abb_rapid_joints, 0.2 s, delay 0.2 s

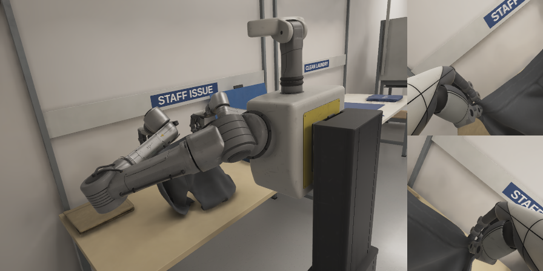R joints 55 43 -50 123 24 -87 66, 672 -108 1170, 28 3 -96, 95 12 28, 0, tips 18 48 131, 25 61 135, 6 60 134, -11 57 131. L joints 49 56 -45 130 27 -80 65, 652 183 1182, 32 -4 -95, -94 14 -32, 0, tips 18 -49 132, 25 -61 136, 6 -59 135, -11 -55 132. Torso joints 840. Base. Camera -365 709 1549, 74 -61 -29, -66 -74 -11
T_ROB_R: MoveAbsJ [54.7,43.4,-49.9,122.5,24.4,-87.5,66.4], vmax, fine, tool0;
T_ROB_R: g_MoveTo 0.0;
T_ROB_R: Set_thumb [18.4,48.4,131.3];
T_ROB_R: Set_index [25.1,61.5,134.9];
T_ROB_R: Set_middle [6.1,59.9,134.3];
T_ROB_R: Set_ring [-11.3,56.9,131.2];
T_ROB_L: MoveAbsJ [48.7,55.5,-45.2,129.7,27.0,-80.5,65.0], vmax, fine, tool0;
T_ROB_L: g_MoveTo 0.0;
T_ROB_L: Set_thumb [18.5,-49.0,131.9];
T_ROB_L: Set_index [24.8,-61.0,135.5];
T_ROB_L: Set_middle [5.9,-58.9,134.8];
T_ROB_L: Set_ring [-11.4,-54.8,131.7];
Set_torso [839.7];
Set_base [0.0,0.0,0.0];

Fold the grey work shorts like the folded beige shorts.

T_ROB_R: MoveAbsJ [58.8,46.0,-46.4,125.7,27.8,-92.2,67.7], vmax, fine, tool0;
T_ROB_R: Set_thumb [19.4,67.4,122.2];
T_ROB_R: Set_index [22.4,46.4,128.8];
T_ROB_R: Set_middle [5.9,54.4,131.8];
T_ROB_R: Set_ring [-11.3,57.1,130.9];
T_ROB_L: MoveAbsJ [55.3,53.6,-44.0,129.8,29.3,-87.5,67.2], vmax, fine, tool0;
T_ROB_L: Set_thumb [20.4,-68.5,122.2];
T_ROB_L: Set_index [21.9,-44.3,128.5];
T_ROB_L: Set_middle [5.8,-51.9,131.5];
Set_base [-0.1,0.1,0.0];
